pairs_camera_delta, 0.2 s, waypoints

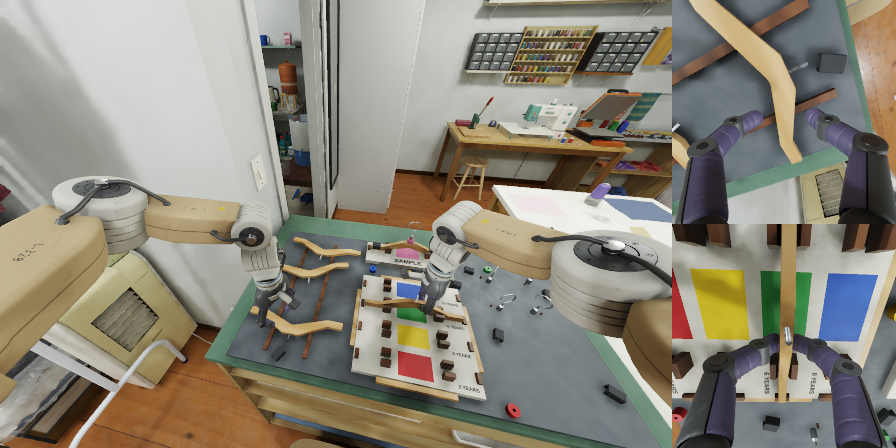R 245 227 634, -2 76 65, 20 -63 75, 5, tips 0 -9 145, 0 12 146. L -151 244 602, 0 78 62, -57 51 -64, 41, tips 0 29 146, 0 -28 146. Base. Head 11 38. Camera 651, 0 -78 -63

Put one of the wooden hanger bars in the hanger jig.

R: position x=+0 y=+0 z=+0 grip=-5 thumb thumb_x=+0 thumb_y=+23 thumb_z=-13 index index_x=+0 index_y=-36 index_z=-23 | L: position x=+1 y=+0 z=+0 grip=+1 thumb thumb_x=+0 thumb_y=+0 thumb_z=+0 index index_x=+0 index_y=-1 index_z=+0 | base forward=+0 left=+0 turn_left=+0.0
